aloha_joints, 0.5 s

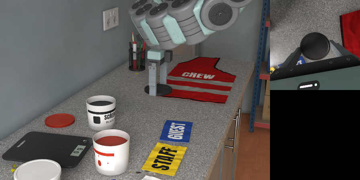R joints 66 4 -31 26 -65 -36 -80, 399 -323 86, 1 0 -100, 0 -100 0, 100. Torso joints 520. Base. Camera -15 883 539, 36 -87 -34, -92 -38 0
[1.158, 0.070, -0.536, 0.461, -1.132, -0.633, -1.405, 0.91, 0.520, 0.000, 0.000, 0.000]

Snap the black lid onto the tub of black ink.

[0.777, 0.085, -0.554, 0.506, -1.260, -0.667, -1.224, 0.82, 0.522, 0.000, 0.000, 0.000]
